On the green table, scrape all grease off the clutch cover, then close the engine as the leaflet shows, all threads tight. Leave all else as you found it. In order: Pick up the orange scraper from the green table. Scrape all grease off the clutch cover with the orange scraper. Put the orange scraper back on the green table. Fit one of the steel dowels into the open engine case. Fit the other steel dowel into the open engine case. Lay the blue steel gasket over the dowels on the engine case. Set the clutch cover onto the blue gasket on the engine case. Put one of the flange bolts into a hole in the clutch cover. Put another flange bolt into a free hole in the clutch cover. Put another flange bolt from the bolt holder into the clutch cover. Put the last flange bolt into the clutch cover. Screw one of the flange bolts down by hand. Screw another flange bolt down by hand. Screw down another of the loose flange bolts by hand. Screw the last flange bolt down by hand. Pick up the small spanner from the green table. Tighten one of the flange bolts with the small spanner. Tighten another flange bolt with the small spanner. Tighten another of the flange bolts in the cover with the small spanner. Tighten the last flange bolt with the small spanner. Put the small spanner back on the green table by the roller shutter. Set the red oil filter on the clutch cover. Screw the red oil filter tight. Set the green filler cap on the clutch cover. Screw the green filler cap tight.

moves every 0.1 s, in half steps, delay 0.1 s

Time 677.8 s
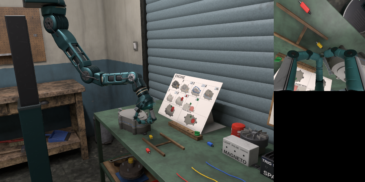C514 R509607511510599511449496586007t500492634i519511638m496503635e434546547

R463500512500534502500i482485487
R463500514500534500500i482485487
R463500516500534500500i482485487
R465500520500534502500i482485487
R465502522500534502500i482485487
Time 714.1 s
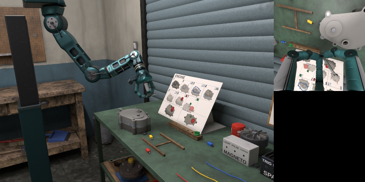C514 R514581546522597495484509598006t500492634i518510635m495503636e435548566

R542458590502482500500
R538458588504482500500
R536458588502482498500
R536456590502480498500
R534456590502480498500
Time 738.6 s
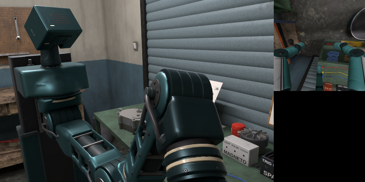C514 R519573291510599486505513599094t500444653i547527652m452528652e489571347

R500498502 B503500549
B503500555
R502500502500498500500 B503500560
B503500565
B504500570
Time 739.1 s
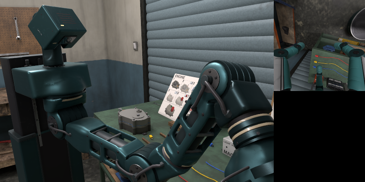C514 R550573315513599489482513597094t500444653i547527652m452528652e508571364

B504500574
B504500577
B504500580
B504500582
B505500584
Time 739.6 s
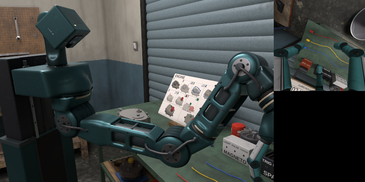C514 R577573350515599493457513589094t500444653i547527652m452528652e523571383

R500500502 B505500585
B505500586
B504500585
R498498500 B504500584
B504500583
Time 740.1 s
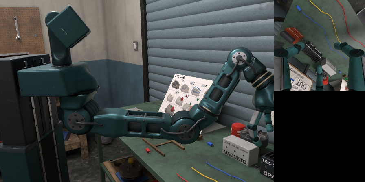C514 R597573399517599498431513571094t500444653i547527652m452528652e535571414

B505500581
B504500578
B504500575
B504500571
B504500567
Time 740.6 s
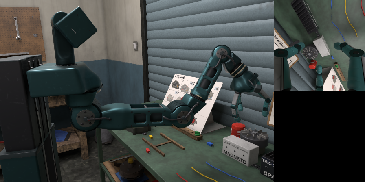C514 R601573449517599503413513548094t500444653i547527652m452528652e537571445

B503500562
R500500498 B503500556
B503500549
B503500544
R502500498 B502500538
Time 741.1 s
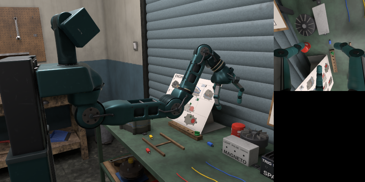C514 R594573484516599506405513529094t500444653i547527652m452528652e532571468

B502500531
B501500523
B501500516
R500500496500502500500 B501500510
hold
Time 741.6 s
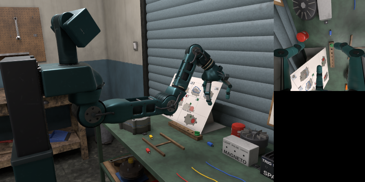C514 R589573499515599508403513520094t500444653i547527652m452528652e528571479

R502500500500500500500
hold
hold
hold
R516514505502500498500
R535530510504500494500
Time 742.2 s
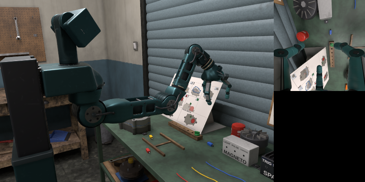C514 R589573500515598508403514520094t500444653i547527652m452528652e528572479

R549544516504498492500
R559550519506498490500
R561552519507500488500
R561552519507500488500
R561552519505498488500
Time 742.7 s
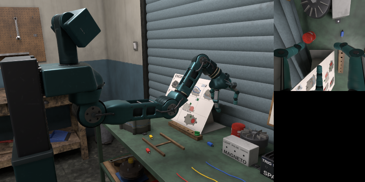C514 R604586504523596512404521520094t500444653i547527652m452528652e529576477

R561552521505498488500
R563554521507500486500
R561550521507500486500
R555544517505500488500
R543532514506500490500
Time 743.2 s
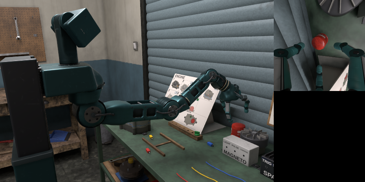C514 R619598509532593517406528520094t500444653i547527652m452528652e529576476

R524518507
hold
R502500500
hold
hold
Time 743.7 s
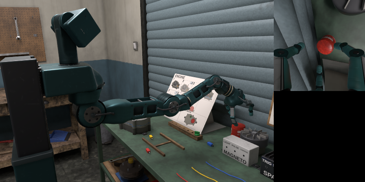C514 R625603511536591519408532521094t500444653i547527652m452528652e530572476

R500514498
R500528498
R500542496
R500546498
R500548498
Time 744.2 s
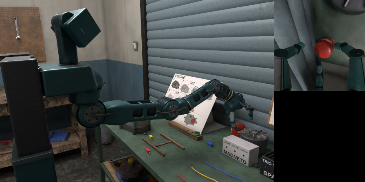C514 R625610510536591519408532521094t500444653i547527652m452528652e530576475

R500540500500498500500
R498532500
R500524500500500500500
R500514500
hold
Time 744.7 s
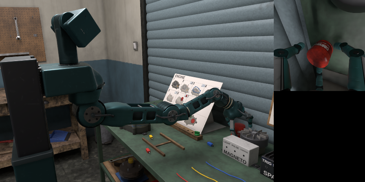C514 R625619510536591519407532520094t500444653i547527652m452528652e529581475

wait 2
Rt500505500i496497500m504497500
hold
Ri496497500
Rt500505500i496497500m504497500
Rt500505500i496497500m504497500
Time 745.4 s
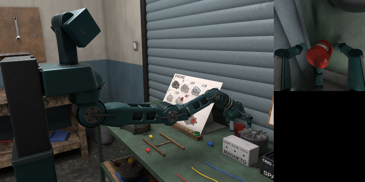C514 R625619510536591519407532520084t500449653i543525652m456525652e529581475

Rt500505500i496498500m504498500
Rt500505500i496498500m504498500
Rt500505500i496498500m504498500
Rt500505500i496498500m504497500
Rt500505500i496498500m504497500
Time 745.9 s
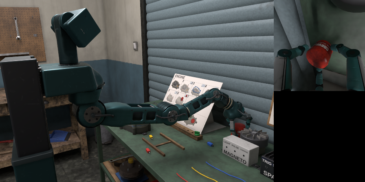C514 R625619510536591519407532520070t500457653i538522652m462522653e529581475

Rt500502500i496498500m504497500
Rt500500499i500500499m504497500
Rt500505499i495497499m505497499
Rt500512497i487492496m512493496
Rt500518495i479488493m519489493
Rt500518495i478487493m521488493
hold
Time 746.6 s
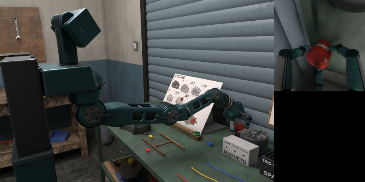C514 R625619510536591519407532520063t500461652i535520652m466520652e529581475

hold
R500498500
R500492500e500492500
R500482500e500482500
R500472500e500474500
R500466500e500468500
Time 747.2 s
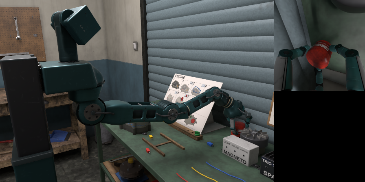C514 R625617510536591519407532520062t500461652i535520652m466520652e529579475

R500456500e500462500
R500448500e500458500
R498452500e500460500
R498456500e500458500
R498458500e500456500
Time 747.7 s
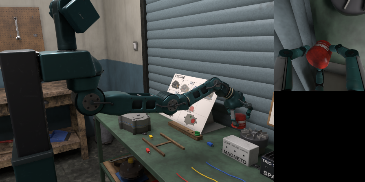C514 R625605510536591519408532520062t500461652i535520652m466520652e529569475

R500454500e500454500
R500454498e500456500
R500454498e500456500
R500456500e500456500
R500458500e500458500
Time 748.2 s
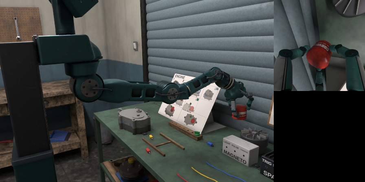C514 R625593510536591519407532520062t500461652i535520652m466520652e529557475

R498456500e500460500
R498454500e500456500
R500452500e500454500
R500460500e500458500
R500460500e500460500
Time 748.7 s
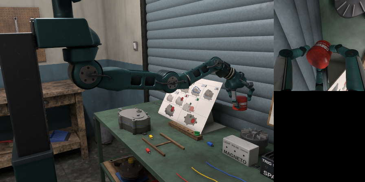C514 R625580511536591519407532520062t500461652i535520652m466520652e529543475

R500460500e500462500
R500462500e500464500
R498464498e500466500
R498460498e500460500
R500454500e500456500
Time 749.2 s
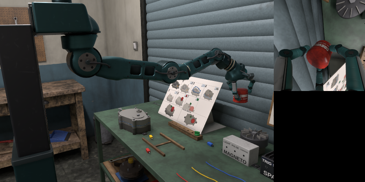C514 R625571510536591519407532520062t500461652i535520652m466520652e529535475

R500460500e500460500
R498460500e500462500
R498456500e500458500
R500452500e500454500
R500458500e500456500
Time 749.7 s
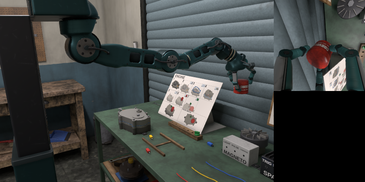C514 R625560511536591519407532520062t500461652i535520652m466520652e529524475

R500458500e500458500
R500458500e500460500
R500460498e500464500
R498468498e500466500
R498476500e498470500
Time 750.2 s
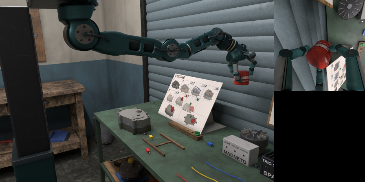C514 R625548510536591519407532520062t500461652i535520652m466520652e529511475

R500486500e500480500
R500494500
hold
hold
hold
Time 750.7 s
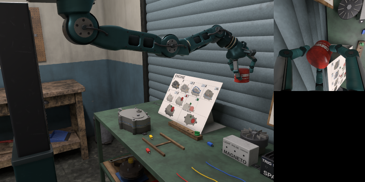C514 R625547510536591519407532520062t500461652i535520652m466520652e529509475

hold
R486498505500498500500
R473500511502496500500
R449514523502492502500
R431528531500488504500
R418538538500484506500
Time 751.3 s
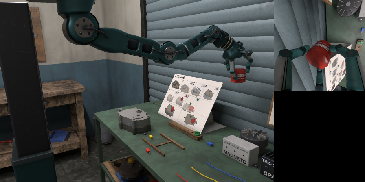C514 R619548513535591521407532518062t500461652i535520652m466520652e526518475

R412540538500482508500
R410540536498482506500
R410538534498480506500
R408538535500480506500
R405538533500478504500
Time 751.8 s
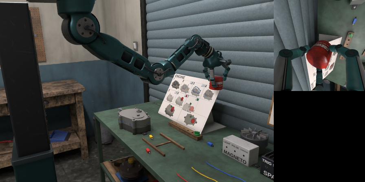C514 R596558523527593526404527502062t500461652i535520652m466520652e513538477

R405536531498478502500
R405534529498478502500
R403534529498476502500
R403534527500474502500
R403532525500474502500
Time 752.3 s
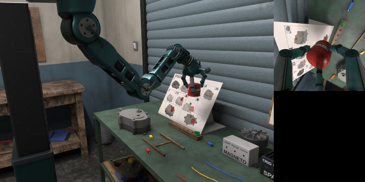C514 R570568532520594529405526482062t500461652i535520652m466520652e499553476

R403530523500474500500
R403528519500474500500
R401528517500474500500
R401526517500474500500
R401526517502472500500
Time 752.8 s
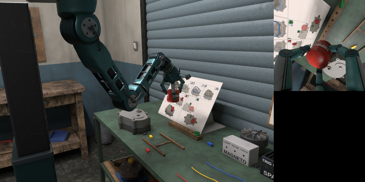C514 R544577538513593533412526460062t500461652i535520652m466520652e483564471

R401526513502472500500
R398526511502472500500
R398524509502470500500
R400522507504470500500
R406522505504470498500
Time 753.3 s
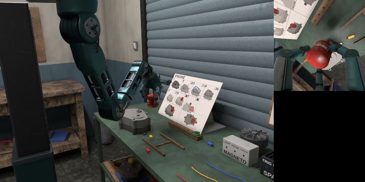C514 R516584542505593537426528439062t500461652i535520652m466520652e470571463

R418522502504472498500
R444522501504480498500
R468520500504488498500
R486514499
hold
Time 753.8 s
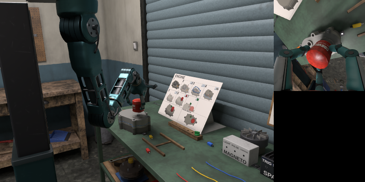C514 R497590543499592540441532426062t500461652i535520652m466520652e462574454

R502500500500500502500
hold
hold
hold
R502508500
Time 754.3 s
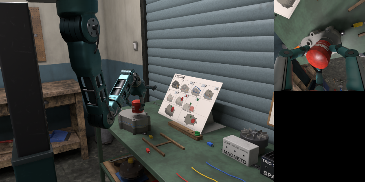C514 R497591543498592540441532426062t500461652i535520652m466520652e461574454

R504518502
R502516502
hold
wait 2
R500500498t500516496m521488492
R500504498
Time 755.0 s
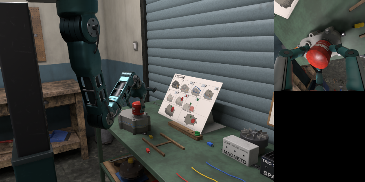C514 R498593543498591540441532426062t500461652i535520652m466520652e461574453

R500506500
R500508500
R500508500
R500508500
hold
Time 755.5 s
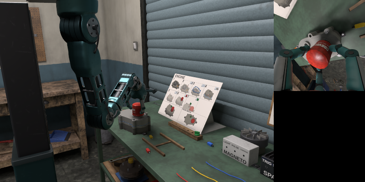C514 R498595543498592540441532426062t500461652i535520652m466520652e461574452

hold
R500502500500532500500
R500502498502566500500
R498502498502580500500
R500502500502580500500
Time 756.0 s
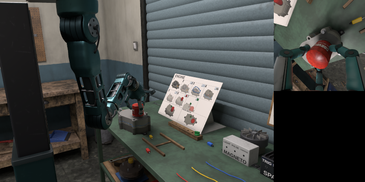C514 R497596543507592539426531441062t500461652i535520652m466520652e459574453

R500502500502580500500
R500502502502580500500
R500502502500580500500
R500502502500580500500
R502502502500578500500
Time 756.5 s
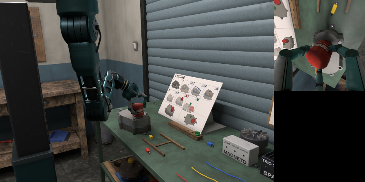C514 R497596543532591525405532506062t500461652i535520652m465520652e456571468

R502500502500574500500
R504500500500548500500
R504500500
hold
R504500498
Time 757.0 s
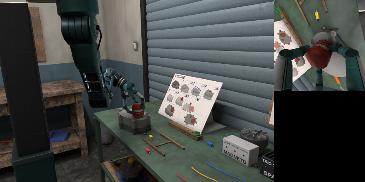C514 R497596543540591506420532551062t500461652i535520652m466520652e456563484

Rt500512497i484491495m516491495
Rt500504499i494497499m506497499
Rt500499500i501500500m499500500
Rt500499500
Rt500498500i501501500m499501500
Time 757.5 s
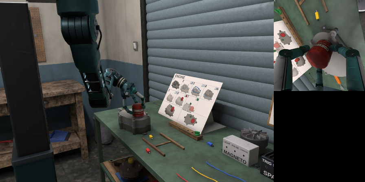C514 R497596543540591506420532551066t500460652i536521652m464521652e456563484

Rt500498500i501501500m499501500
R502502500t500494500i504502500m496503500
Rt500489500i510506500m490506500
Rt500489500i512507500m490506500
Rt500492500i507504500m493504500
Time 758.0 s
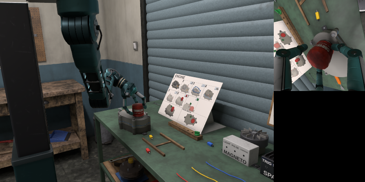C514 R497596543540591506420532551082t500451652i543525652m457525652e456563484

Ri502501500m498501500
hold
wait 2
R500498500498496504500
R504492502493480522500
R508486504486464541500
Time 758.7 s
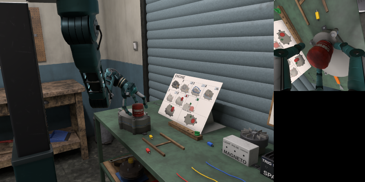C514 R497596543537593506418530548092t500446652i547527652m453527652e456563484

R512482503482456551500
R514482505484456549500
R517490513489472531500
R515496521
R504500532
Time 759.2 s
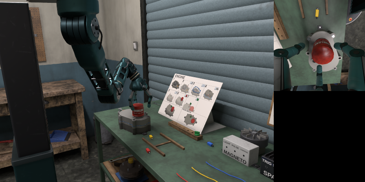C514 R500593545500600500401500517092t500446652i547527652m453527652e466559488

R494498536502500500500
R492498538
R496500540i493496501
R504500540i490494501
R514500537i487493501
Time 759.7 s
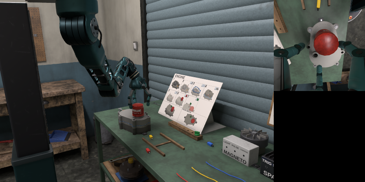C514 R498593554499600500401500517099t500446652i556532652m453527652e467554494

R524498533i484491500
R535498528i482489500
R545500518i480488500
R552500507i479488499
R556502493i485491499
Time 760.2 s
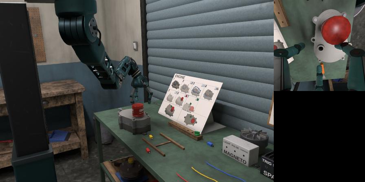C514 R503592563500600501402500519086t500446652i540523652m453527652e470545502

R551504481
R539504474i502501501
R525504473i507504501
R515506471i511506502
R511506469i514508502
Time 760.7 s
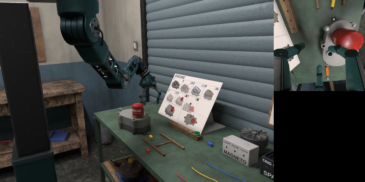C514 R513592558500600501402499517080t500446652i532518651m453527652e475546500

R504508462i517510502
R496508458i519511501
R484508459i521512500
R472508463i522512500
R461506474i520511499
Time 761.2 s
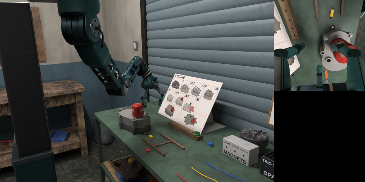C514 R514592549499600501401499516089t500446652i543525653m453527652e474552494

R459502484
R460502494
R466502498i500500499
R470502503i492496501
R472500509i490494501
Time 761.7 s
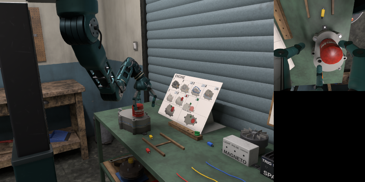C514 R504593547500600501401500516100t500446652i558533651m453527652e469557489

R473500517i490494501
R477500527i490494501
R486500535i490494500
R494500538i489493500
R506498540i487492500
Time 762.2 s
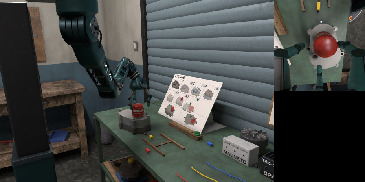C514 R498593552500600500401500517097t500446652i554531652m453527652e467555493

R516498537i485491500
R526498533i483490500
R535498528i481489500
R547498518i480488499
R554500507i481489499
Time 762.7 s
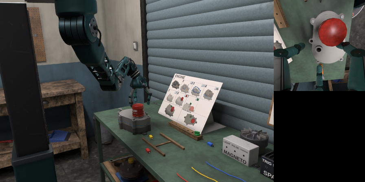C514 R500593561500600501402499518093t500446652i548528652m453527652e468548500

R554502491
R547502482i499499500
R537504476i505503501
R527504475i510506502
R519506473i513508502
